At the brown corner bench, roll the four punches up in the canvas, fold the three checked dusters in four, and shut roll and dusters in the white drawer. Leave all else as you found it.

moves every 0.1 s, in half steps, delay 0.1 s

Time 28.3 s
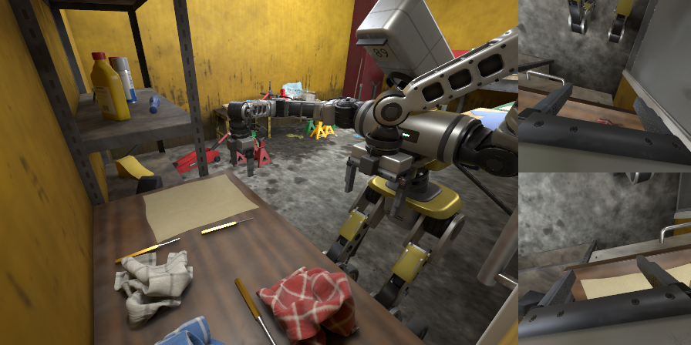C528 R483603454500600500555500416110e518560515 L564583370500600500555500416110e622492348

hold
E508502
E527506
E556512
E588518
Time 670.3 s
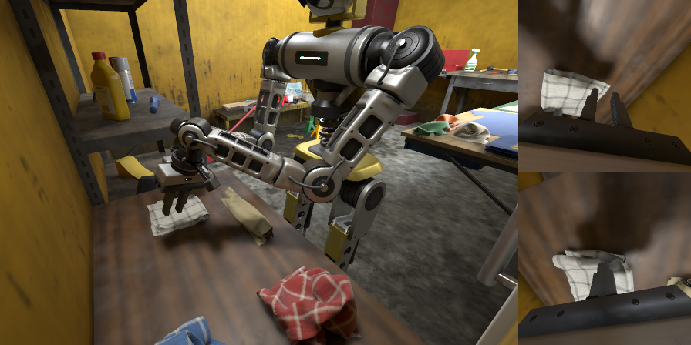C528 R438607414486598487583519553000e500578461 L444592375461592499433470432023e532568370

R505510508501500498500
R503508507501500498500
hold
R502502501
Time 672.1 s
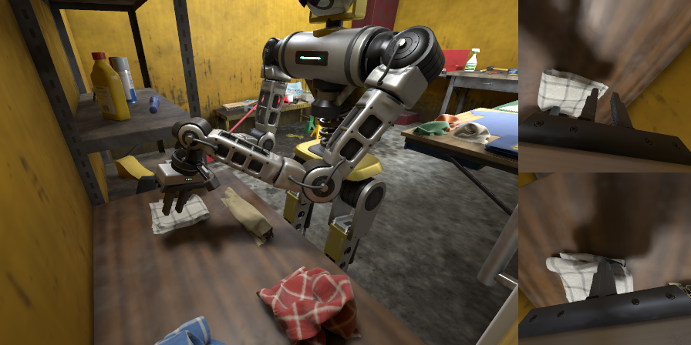C528 R439610416488598487583517553000e501579462 L444592375461592499433470432023e532568370

R507504504
R505504503
R503502502
L500500500
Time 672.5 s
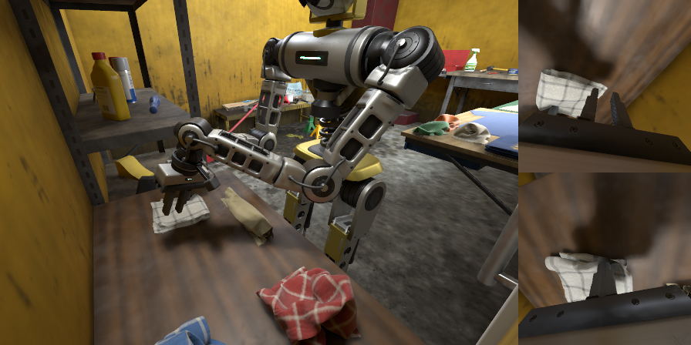C528 R440610416487598487583518553000e502579463 L444592375460592499433470432023e532568370

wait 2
R499498502
R498492499499500502510
R497484498497500505507
R498476499499500506497
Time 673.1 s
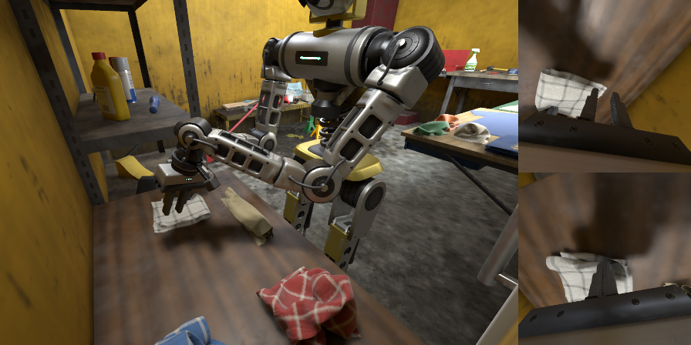C528 R439609416486598487583519553010e502579463 L444592375461592499433470432023e532568370

R498470499499500506500
R499468497496500507507
R501466494494500506500
R507464493491500506506
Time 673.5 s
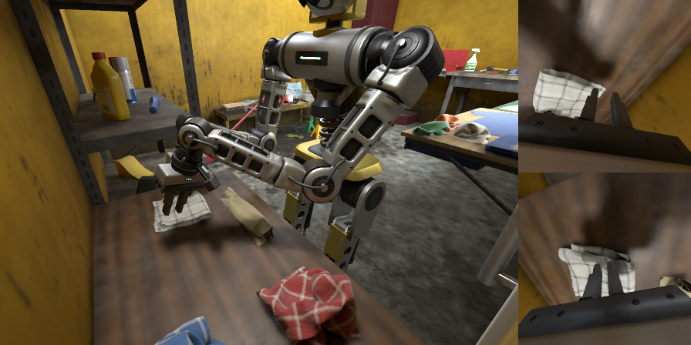C528 R439603416482597485582523553011e502579463 L444592375461592499433470432023e532568370

R513460487490500508500
R522460483491500506503
R522466483494500506500
R515474488495500504500
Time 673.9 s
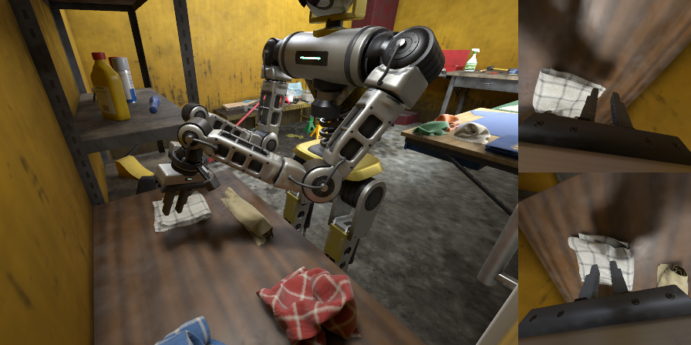C528 R442594413477595479580531551020e504580463 L444592375461592499433470432023e532568370

R509486494
hold
hold
hold
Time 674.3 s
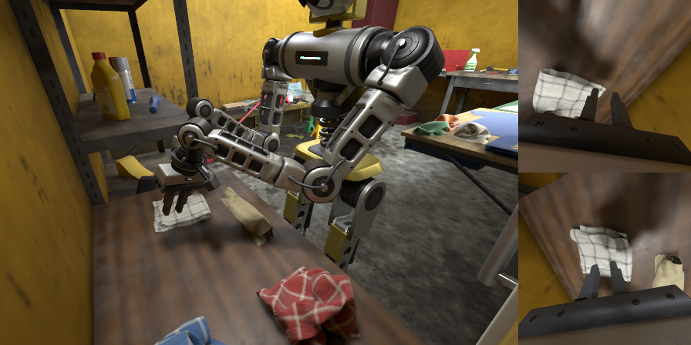C528 R444591412475594477580533550020e505580462 L444592375461592499433470432023e532568370

hold
Re493502507
Re485502517
Re483500520
hold
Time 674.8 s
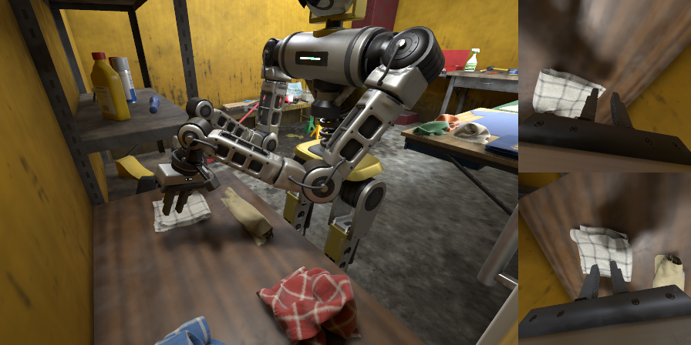C528 R444591412475594477580533550020e503580463 L444592375461592499433470432023e532568370

hold
hold
B497500500
B485500500
B469500500
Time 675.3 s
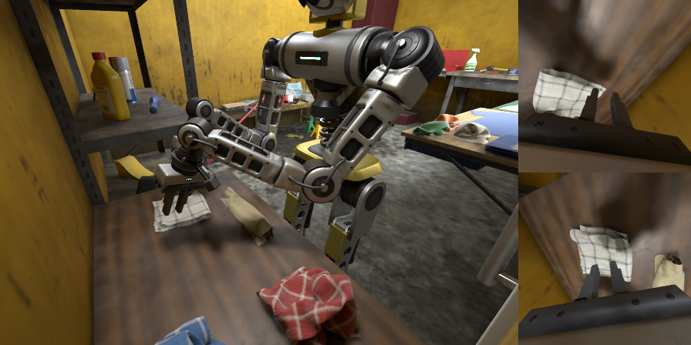C528 R445591412476594477580533550020e504580466 L444592376461592499433471432023e535568372

R503496502499500502500 B456500500
B451500500
B455500500
B467500500
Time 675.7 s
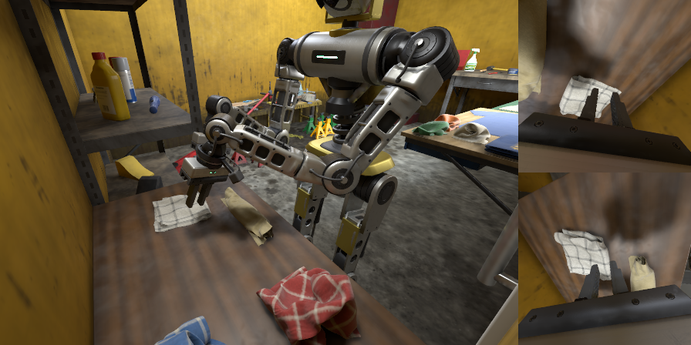C528 R459591421475594476580534550020e517580474 L459592384460592499433470432023e547568379

B483500500
hold
hold
hold
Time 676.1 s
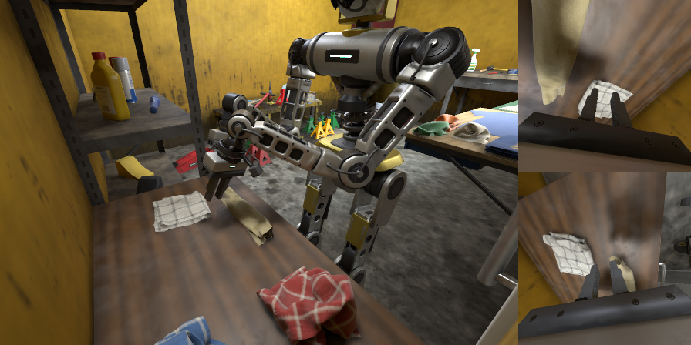C528 R467591425475594476580534550020e525580479 L467592389460592499433470432023e555568384

hold
hold
hold
L501500498
L506502490
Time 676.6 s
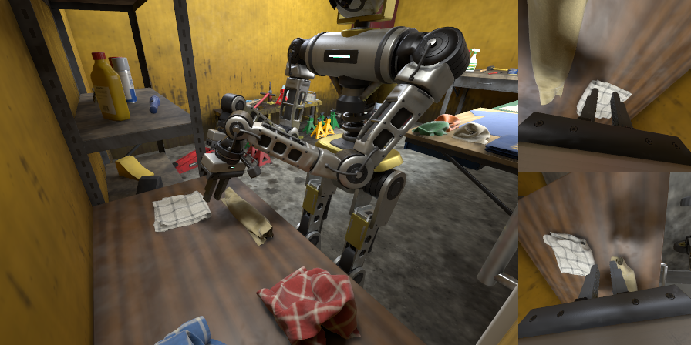C528 R467591425475594476580534550020e524580479 L466592389461592499433470432023e555568384

L517508473500498500500
L531512449
L550514425498498499500
L566514407497498498500
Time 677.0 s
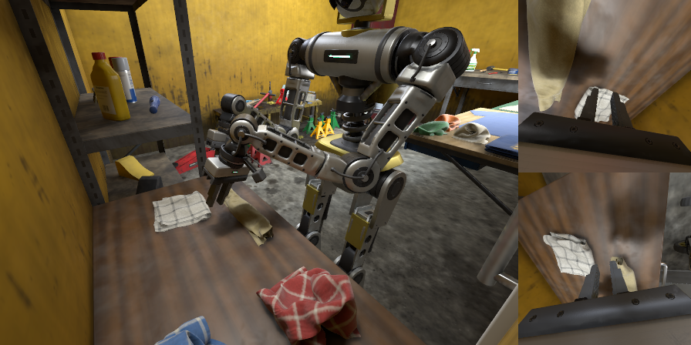C528 R467591425475594476580534550020e524580479 L472593381460592498434470431023e562571378

L580510396494498499500
L593502390491498499500
L602492391488502500500
L604480399484506500500
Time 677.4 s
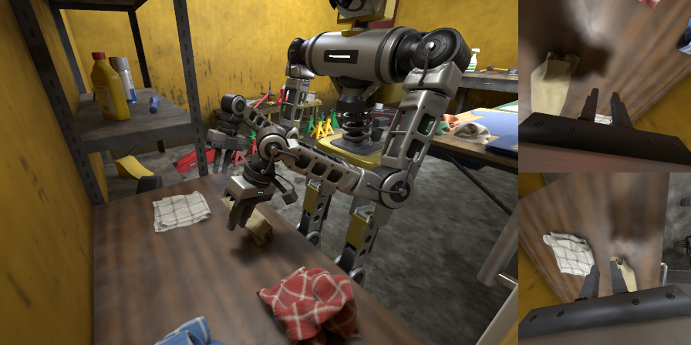C528 R467591425475594476580534550020e524580479 L487595361461592494435467432023e575573369

L601470412480508497500
L594466426479508496500
L582464442479510496500
L568464457482512496500
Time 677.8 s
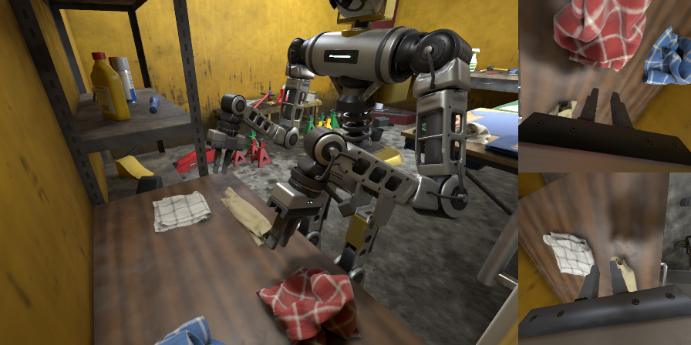C528 R467591425475594476580534550020e524580479 L512588340461590481430458442023e599570355

L552470473486510496500
L534480483490506496500
L517490492495504497500
hold
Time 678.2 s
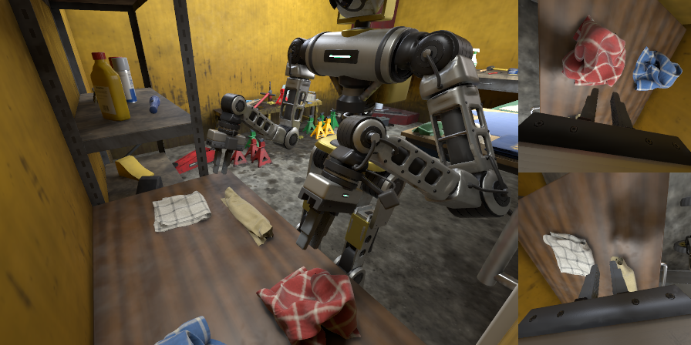C528 R467591425475594476580534550020e524580479 L522582334462589475426455451023e606567352

hold
hold
Le491512515
Le479528539
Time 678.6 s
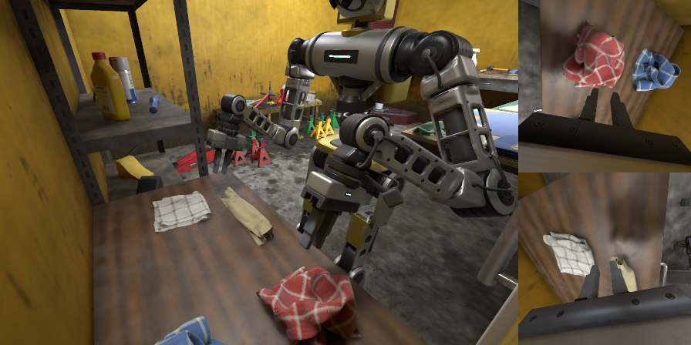C528 R467591425475594476580534550020e524580479 L522582334462589475425455452023e606568353

Le470536552
L500500500e468534556
Le466530556
Le463526557
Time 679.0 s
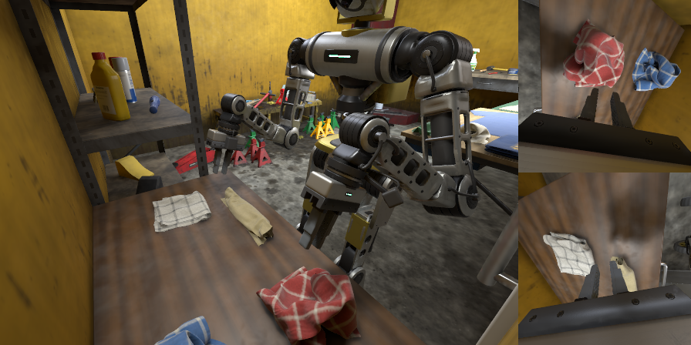C528 R467591425475594476580534550020e524579479 L522582334462589476425455452023e599575365

Le461524556
Le465518546
hold
hold
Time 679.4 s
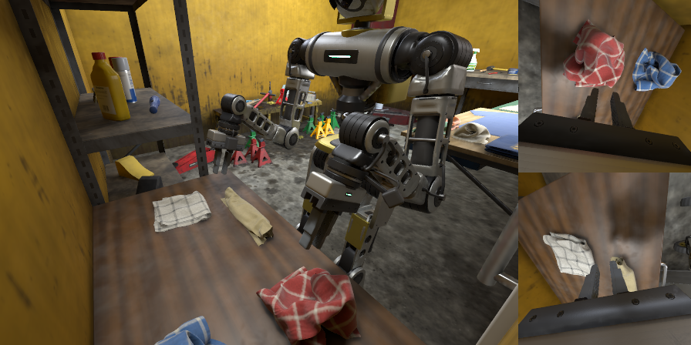C528 R467591425475594476580534550020e524580479 L522582334462589476425455452023e593578373

hold
L499512506502500497503
L496524514505500491507
L495536523509500485500
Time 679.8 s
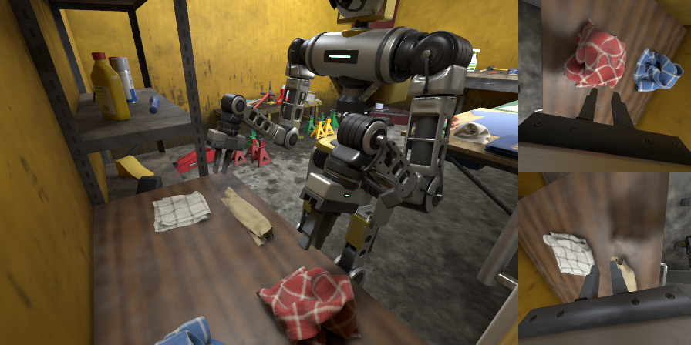C528 R467591425475594476580534550020e524580479 L522584335464590477424457451030e592579374

L494542525511498481504
L494542525513498480500
L496540521514500481500e477498507
L498536515512500484500e481498507
